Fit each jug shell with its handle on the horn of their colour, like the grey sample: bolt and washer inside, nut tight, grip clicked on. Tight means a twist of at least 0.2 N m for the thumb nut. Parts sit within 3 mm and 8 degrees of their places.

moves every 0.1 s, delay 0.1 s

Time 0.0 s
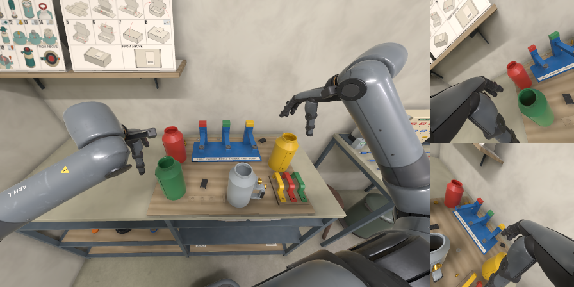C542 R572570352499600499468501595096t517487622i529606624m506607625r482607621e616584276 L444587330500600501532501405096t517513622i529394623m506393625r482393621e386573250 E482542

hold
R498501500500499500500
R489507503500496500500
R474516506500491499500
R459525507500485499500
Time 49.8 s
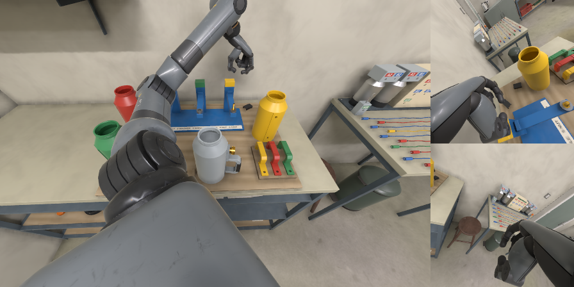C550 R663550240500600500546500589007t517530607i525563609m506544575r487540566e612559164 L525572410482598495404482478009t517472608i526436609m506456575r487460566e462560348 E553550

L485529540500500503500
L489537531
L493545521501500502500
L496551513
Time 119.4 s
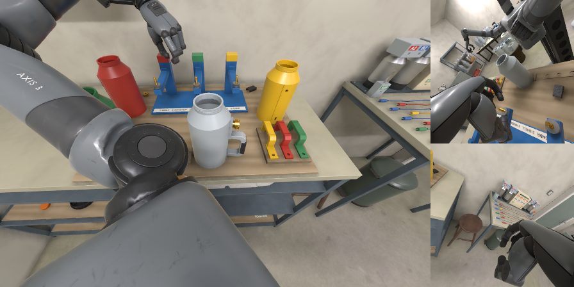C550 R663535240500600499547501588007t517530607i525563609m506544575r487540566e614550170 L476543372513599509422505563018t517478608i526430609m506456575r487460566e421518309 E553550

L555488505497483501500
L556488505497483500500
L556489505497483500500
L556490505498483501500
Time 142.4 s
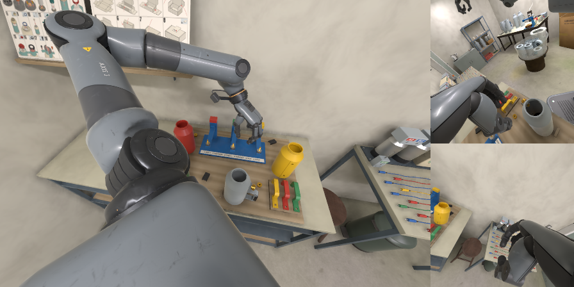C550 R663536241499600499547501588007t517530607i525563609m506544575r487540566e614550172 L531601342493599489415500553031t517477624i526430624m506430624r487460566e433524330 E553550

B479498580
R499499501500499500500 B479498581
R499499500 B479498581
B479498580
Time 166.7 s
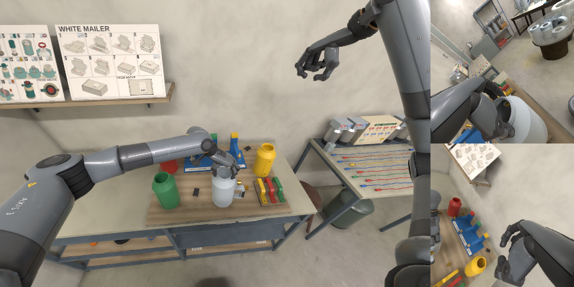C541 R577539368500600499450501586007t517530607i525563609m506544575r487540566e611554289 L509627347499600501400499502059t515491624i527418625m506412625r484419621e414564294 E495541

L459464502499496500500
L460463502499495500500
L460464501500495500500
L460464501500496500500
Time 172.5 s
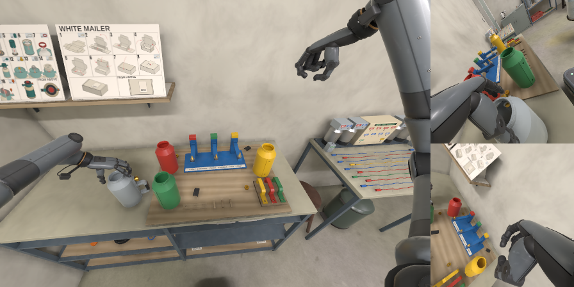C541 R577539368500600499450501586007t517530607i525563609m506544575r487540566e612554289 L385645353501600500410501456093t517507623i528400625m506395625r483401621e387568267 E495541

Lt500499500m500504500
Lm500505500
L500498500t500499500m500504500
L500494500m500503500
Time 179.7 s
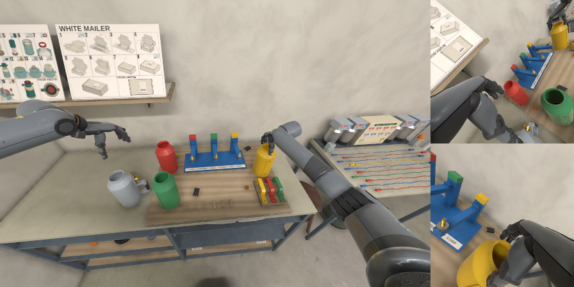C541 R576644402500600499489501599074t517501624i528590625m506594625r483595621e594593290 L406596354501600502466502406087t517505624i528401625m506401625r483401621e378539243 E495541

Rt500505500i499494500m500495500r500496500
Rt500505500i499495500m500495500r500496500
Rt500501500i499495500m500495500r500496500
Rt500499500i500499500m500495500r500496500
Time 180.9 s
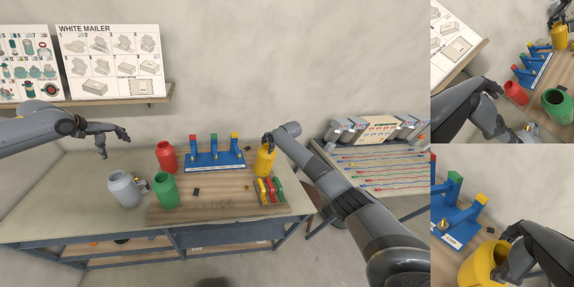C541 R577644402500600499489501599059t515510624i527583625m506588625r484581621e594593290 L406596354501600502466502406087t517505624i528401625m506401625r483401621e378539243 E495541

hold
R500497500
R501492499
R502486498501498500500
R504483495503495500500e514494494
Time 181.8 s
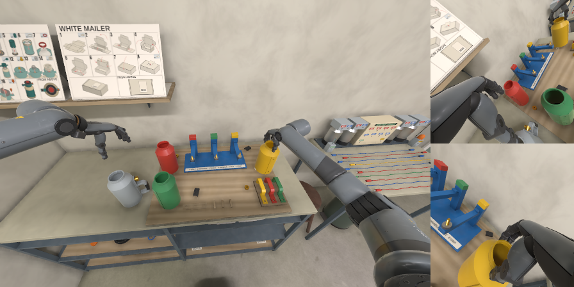C541 R580637398499600507474493596059t516509624i527583625m506588625r484580621e604591282 L406596354501600502466502406087t517505624i528401625m506401625r483401621e378539243 E495541

R512499484509484499500
R511499484509483498500t509557478r500492499
R510499483509483498500
R510499483509484497500
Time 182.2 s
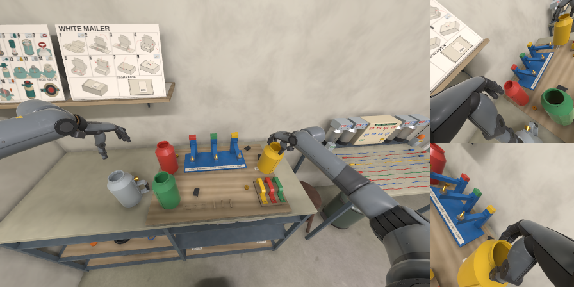C541 R585637392498598520451482585059t517509624i527583625m506587625r484580621e612590273 L406596354501600502466502406087t517505624i528401625m506401625r483401621e378539243 E495541

R510500484509484496500
R509500485509484496500
R508500484508484496500
R508500484508484495500
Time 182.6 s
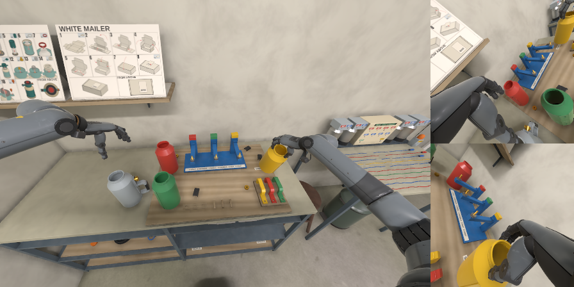C541 R589637386497594533431474568059t518509624i527583625m506587625r485579621e616589266 L406596354501600502466502406087t517505624i528401625m506401625r483401621e378539243 E495541

R507500484509484494500
R506500485510485493500
R505500485509485493500
R505501485509485493500t505557478m500479496r500493499
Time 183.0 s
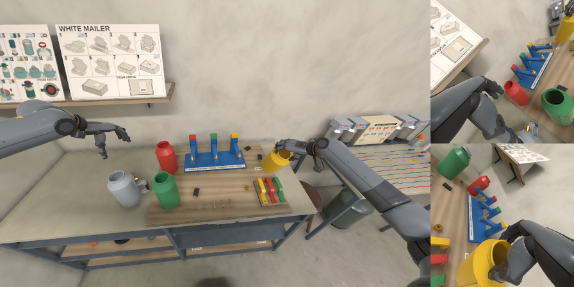C541 R592637379496589545416473547059t519509624i527583625m506587625r485579621e618590260 L406596354501600502466502406087t517505624i528401625m506401625r483401621e378539243 E495541

R504501485509485493500
R502501485509486492500
R501500485510486491500
R500500486510486491500
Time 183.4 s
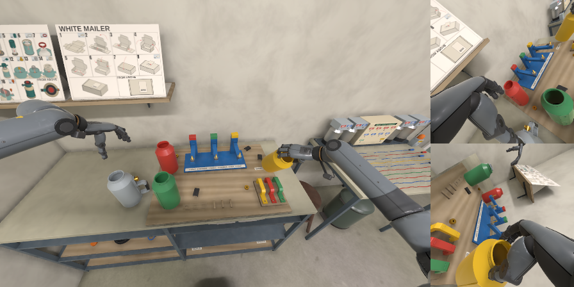C541 R594637373495583556405478524059t518509624i527583625m506587625r485579621e619591255 L406596354501600502466502406087t517505624i528401625m506401625r483401621e378539243 E495541

R499501486509487491500
R498501486509487490500
R497501486510487489500
R496500487510488489500
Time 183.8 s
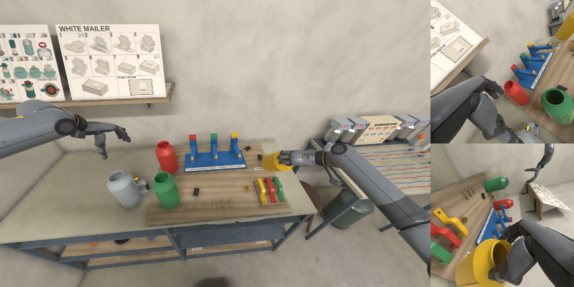C541 R593638368494575566400491502059t518509624i527583625m506587625r485579621e620591250 L406596354501600502466502406087t517505624i528401625m506401625r483401621e378539243 E495541

R495501487510488489500t504557478
R494500487510488489500
R492500487510489489500
R491501487510490488500
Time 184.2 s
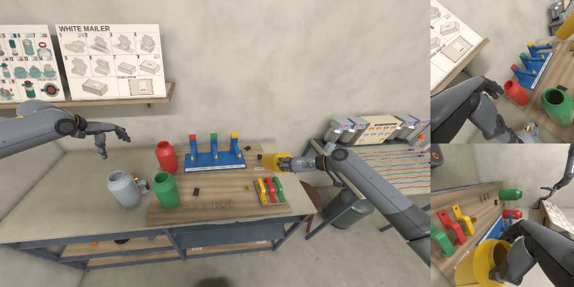C541 R591638363493566575402508484059t516509624i527583625m506587625r484580622e621591245 L406596354501600502466502406087t517505624i528401625m506401625r483401621e378539243 E495541

R490501487510490488500e505494487
R489501487510490488500
R488501488510491487500
R487501489511491487500
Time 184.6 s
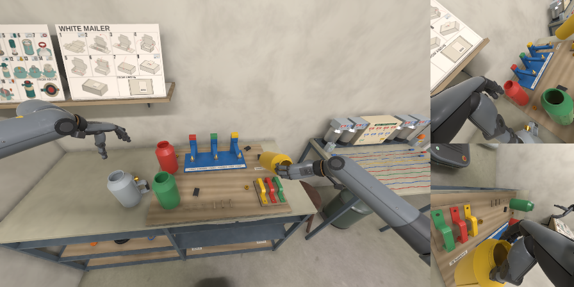C541 R587638358493556583408529473059t516509624i527583625m506587625r484580622e623588239 L406596354501600502466502406087t517505624i528401625m506401625r483401621e378539243 E495541

R486501489511491487500
R485501488510492486500
R484501488510493486500
R483501489511493486500
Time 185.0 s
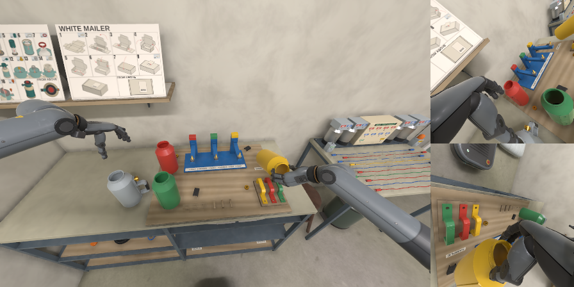C541 R581638353493544589421552468059t516509624i527583625m506587625r484580622e624586235 L406596354501600502466502406087t517505624i528401625m506401625r483401621e378539243 E495541

R482501489511493486500
R481501489511494485500
R481502490511495485500
R480501490511495485500
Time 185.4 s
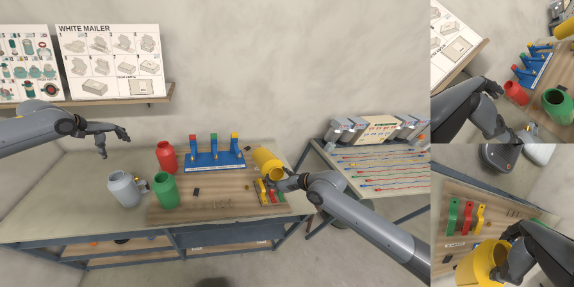C541 R573639349492532594438572470059t516509624i527583625m506587625r484580622e623589231 L406596354500600502466502406087t517505624i528401625m506401625r483401621e378539243 E495541

R479501490511495485500
R479501490511496485500
R479501490511497485500
R479503491511498484500
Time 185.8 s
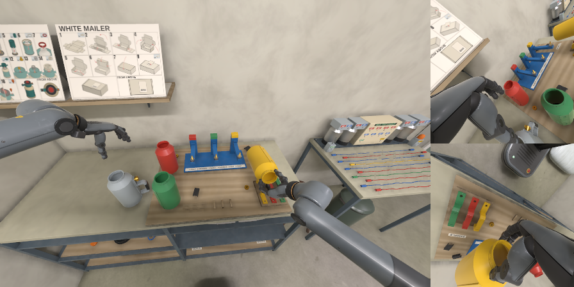C541 R564639345492520598457588478059t516509624i527583625m506588625r484580622e616599226 L406596354500600502466502406087t517505624i528401625m506401625r483401621e378539243 E495541

R478506491511498484500
R478510491511498484500
R479519491510499485500t508557478i497465491m500478495r500492498
R480528492510499487500e465525485
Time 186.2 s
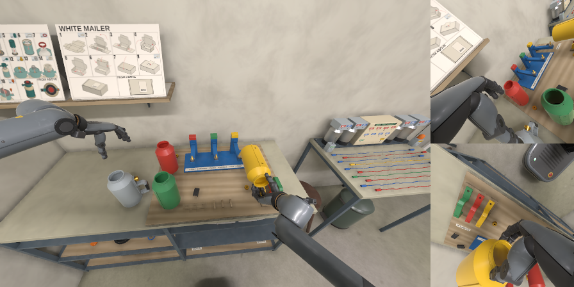C541 R555643341492508599480598491059t516509624i527583625m506588625r484580621e605610221 L406596354500600502466502406087t517505624i528401625m506401625r483401621e378539243 E495541

R483534494509499489500e464522485 Le501497501
R486536495507499491500e467517488
R491529496504500494500e476511492
R495519497502500496500e484506495
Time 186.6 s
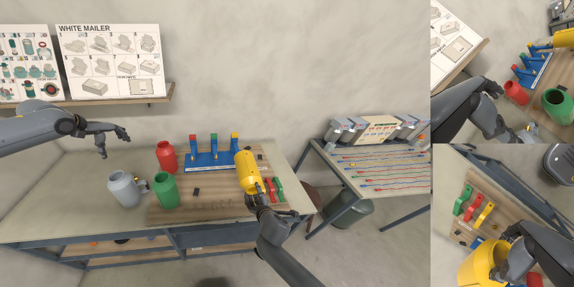C541 R547657339491499600496600501059t517509624i527583625m506587625r484580621e592617216 L406596354501600502466502406087t517505624i528401625m506401625r483401621e378538243 E495541

R499508499e493503497
R500502499
hold
hold
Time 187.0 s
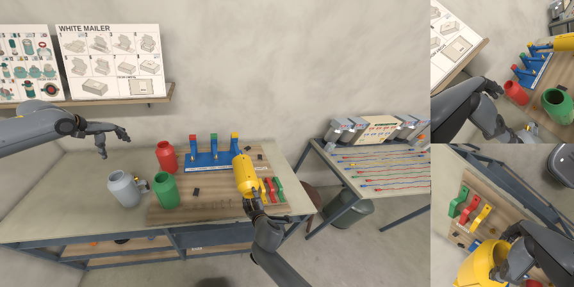C541 R547660338491498600498600502059t517509624i527583625m506587625r484579621e590618216 L406596354501600502466502406087t517505624i528401625m506401625r483401621e378538243 E495541

hold
hold
hold
R501498501
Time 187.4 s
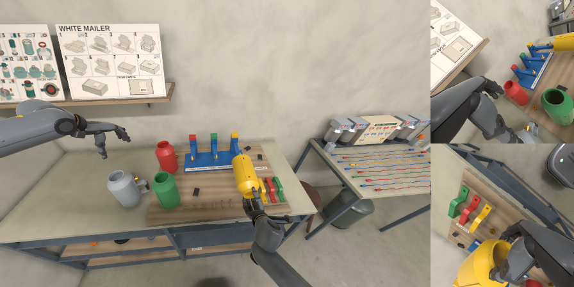C541 R547660338491498600498600501059t517509624i527583625m506587625r484579621e590618216 L406596354501600502466502406087t517505624i528401625m506401625r483401621e378538243 E495541

hold
Rr500493500
hold
hold
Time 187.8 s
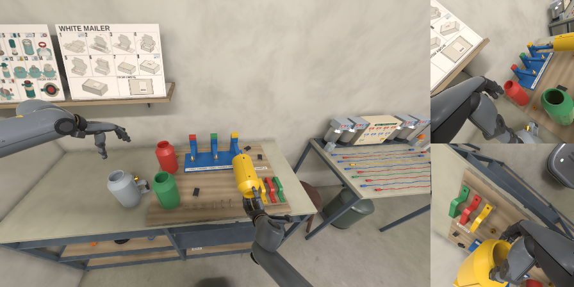C541 R547660338491498600498600502059t517509624i527583625m506587625r484580621e590618216 L406596354500600502466502406087t517505624i528401625m506401625r483401621e378538243 E495541

R499499502
R499499506
R499500514
R499501521500499500500
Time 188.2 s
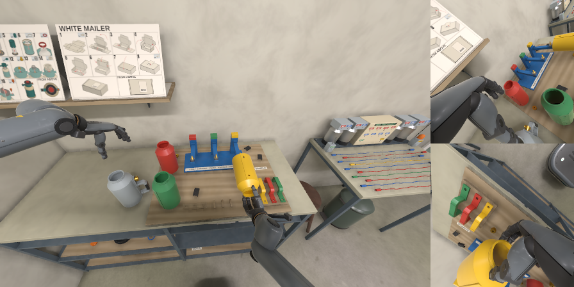C541 R546660341491498600498600502059t517509624i527583625m506587625r484580621e590619219 L406596354501600502466502406087t517505624i528401625m506401625r483401621e378538244 E495541

R498502529
R497503534
R496503537500500500500e492507534
R496503537e491505534
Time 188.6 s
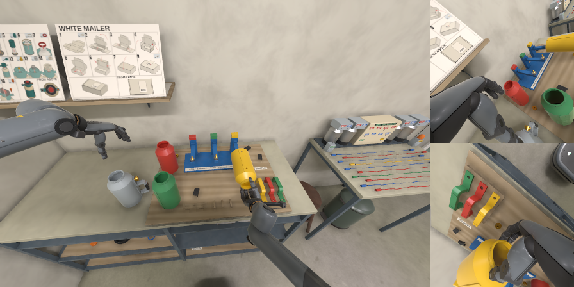C541 R545662355490499600498600501059t517509624i527583625m506587625r484580621e589621233 L406596354500600502466502406087t517505624i528401625m506401625r483401621e378538243 E495541

R497502537e492503534
R497501536e492502533
R498500535e491500532
R498500534e490499531
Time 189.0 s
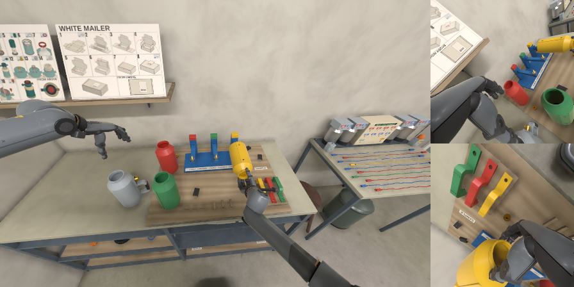C541 R544663371490499600498600501059t517509624i527583625m506587625r484580621e585622247 L406596354500600502466502406087t517505624i528401625m506401625r483401621e378538243 E495541

R497500531e490498528
R497499526e491498524
R499499519e494498517
R500499511e496498510
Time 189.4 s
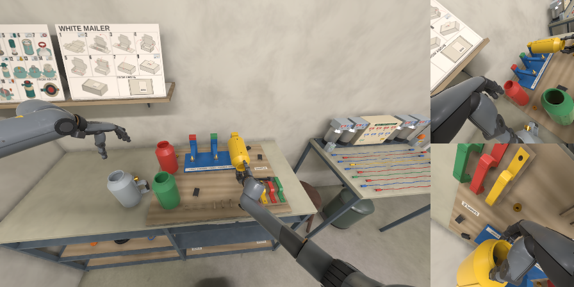C541 R542663383490499600498600501059t517509624i527583625m506587625r484580621e582621257 L406596354500600502466502406087t517505624i528401625m506401625r483401621e378538243 E495541

R500500504e497499504
Re498500501
R500499499
hold
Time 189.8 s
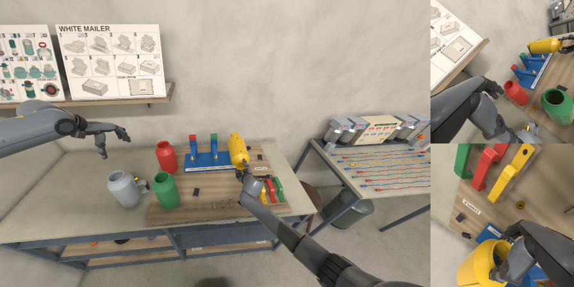C541 R542663384490499600498600500059t517509624i527583625m506587625r484580621e581621259 L406596354500600502466502406087t517505624i528401625m506401625r483401621e378538243 E495541

hold
hold
hold
R500500499
hold
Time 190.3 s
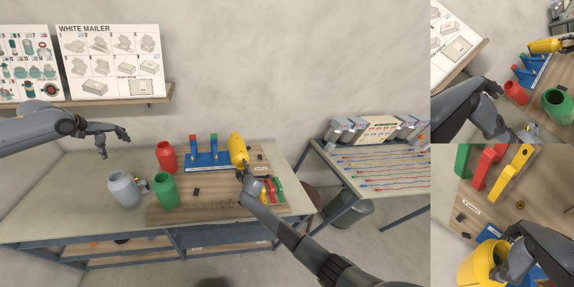C541 R542663384490499600498600500059t517509624i527583625m506587625r484580621e581621259 L406596354501600502466502406087t517505624i528401625m506401625r483401621e378538243 E495541

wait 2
R500500500
R500501499
R499503499501499500500
R499506499
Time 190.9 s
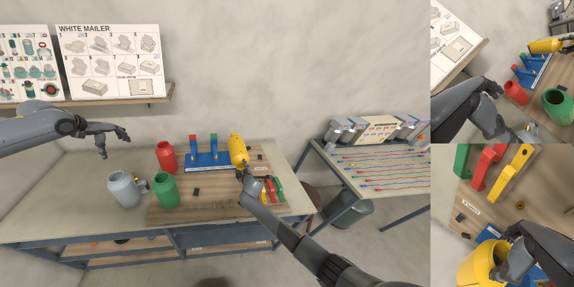C541 R542664384490499599498600500059t517509624i527583625m506587625r484580621e581621259 L406596354501600502466502406087t517505624i528401625m506401625r483401621e378538243 E495541

R500508500
R500510500
R500511500
R501512499
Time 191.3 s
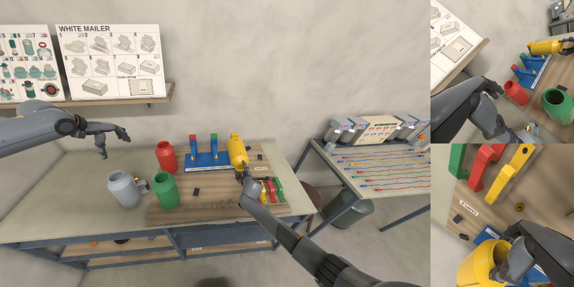C541 R542668384489499599498600500059t517509624i527583625m506587625r484580621e579622259 L406596354500600502466502406087t517505624i528401625m506401625r483401621e378538243 E495541

R500508499
R500505499
hold
hold
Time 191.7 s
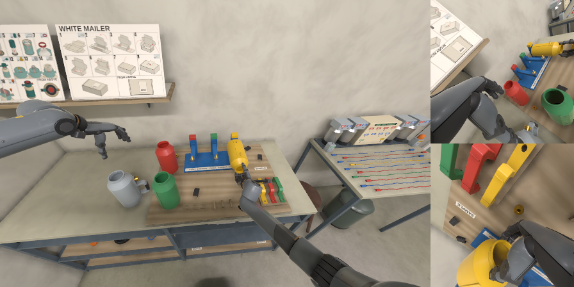C541 R542672384489499599498600501059t517509624i527583625m506587625r484580621e577622259 L406596354500600502466502406087t517505624i528401625m506401625r483401621e378538243 E495541

hold
R501500500500500500500t503532495i499482498m500489499r500496500
Rt500501500i500499500m500499500r500499500
Rt500499500i500501500m500501500r500501500
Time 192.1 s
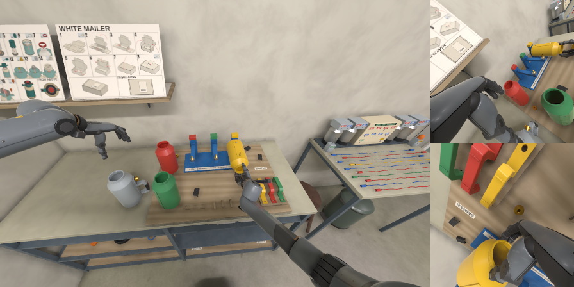C541 R542672384489500599498600500061t517508624i527583625m506588625r484580621e577622259 L406596354501600502466502406087t517505624i528401625m506401625r483401621e378538243 E495541

Rt500499500i500502500m500502500r500502500
Rt500499500i500502500m500502500r500503500
Rt500499499i500502500m500502500r500503500
Rt500493499i501508500m500508500r499508500
Rt500490499i501513500m500512500r499512500 L500500500
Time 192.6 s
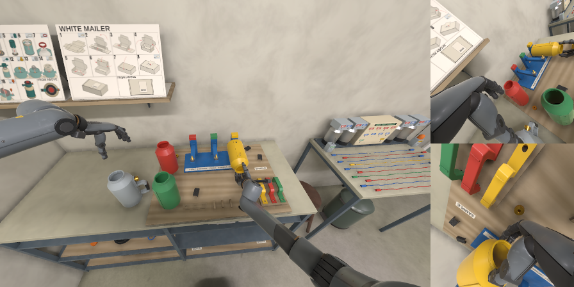C541 R542672384489499599498600501067t517505623i527587625m506591625r484583621e577622259 L406596354501600502466502406087t517505624i528401625m506401625r483401621e378538243 E495541

R500500500t500488500i501514500m500515500r499514500
Rt500493501i501508500m500508500
Rt500498501i500501500m500502500
Ri500497500m500497499
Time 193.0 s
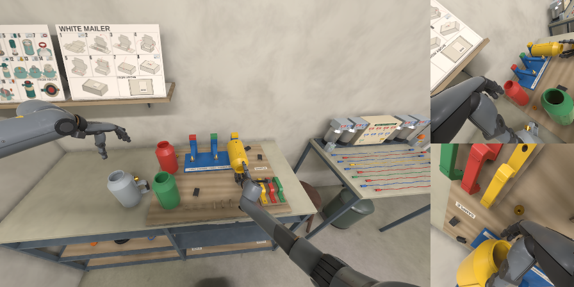C541 R542672384489499599498600501094t516493623i529602625m506605625r483598622e577622259 L406596354501600502466502406087t517505624i528401625m506401625r483401621e378538243 E495541

Rm500496499
Rm500496500
Rm500497500
hold
R500500498
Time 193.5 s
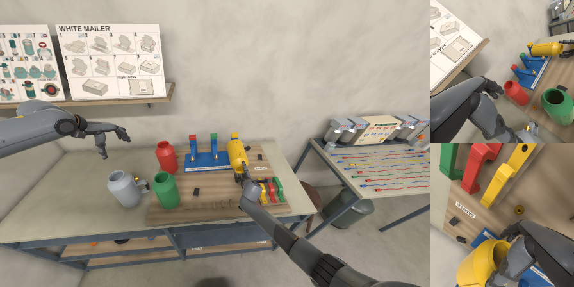C541 R542672384489499599498600501088t517494624i528599625m506600625r483598622e577622259 L406596354501600502466502406087t517505624i528401625m506401625r483401621e378538243 E495541

R501500494m500499500
R501500488
R502500482
R502500482
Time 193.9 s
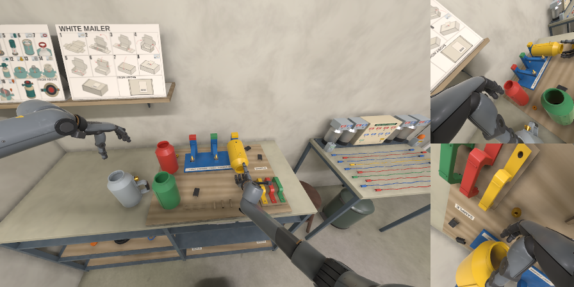C541 R543672379489499599498600500088t517494624i528599625m506599625r483599622e579623255 L406596354501600502466502406087t517505624i528401625m506401625r483401621e378538243 E495541

R501499486
R500499492e499503490
Re498502494
R500500500
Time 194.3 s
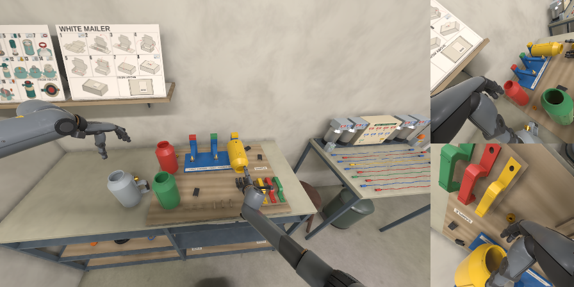C541 R543672375489499599498600500088t517494624i528599625m506599625r483599622e580623251 L406596354501600502466502406087t517505624i528401625m506401625r483401621e378538244 E495541

hold
hold
R501496500499500502500 L506503499t500502500i500498500m500498500r500498500
R502492499497500504500 L513509498
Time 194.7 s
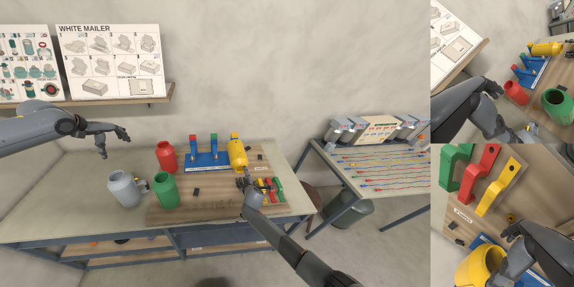C541 R543671375489500599497600500088t517494624i528599625m506599625r483599622e581623251 L406597354501600502466502406088t517506624i528401625m506401625r483401621e378538244 E495541

R504486499495500508500 L524518497499501501500
R506482499492501511500 L533526496
R506479499490501513500 L539532496500502500500
R506479499489501514500 L541536495
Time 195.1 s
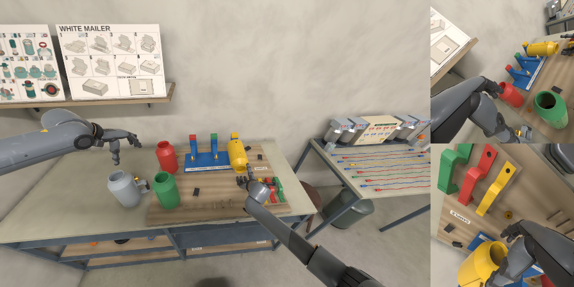C541 R545664375490509599482598490088t517494624i528599625m506599625r483599622e591618253 L419607353500600501464501407091t517507624i529399625m506400625r483400621e378542247 E495541

R507479499489502515500e523485508 L541539495500502500500
R507479499489503515500e519486507 L539539495500502500500
R506480499489503515500e518486507 L535538495500502500500
R507480499489504515500e516486507 L530535496
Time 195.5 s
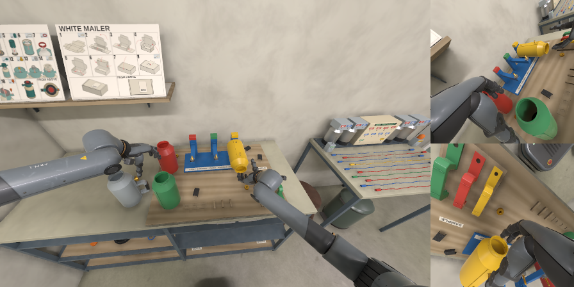C541 R548656374490523597461589475088t517494624i528599625m506599625r483599622e600612256 L436624351500600500462500408091t517507624i529399625m506399625r483400621e379553254 E495541

R507481499488504515500e514487506 L522526497500501500500
R507481499488504514500 L513516498
R507481499489505514500 L505508499501501500500
R506481499489506514500
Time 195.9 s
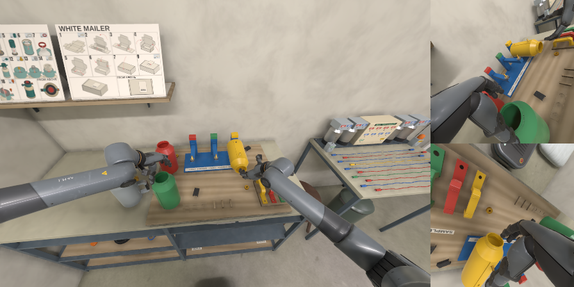C541 R551648373490537593441573465088t517494624i528599625m506599625r483599622e605607258 L442632350499600500461500408091t517507624i529399625m506399625r483400621e381559257 E495541

R507482499489507514500
R507482499489507514500 L500499500
R507482499489508513500
R507482499489508513500
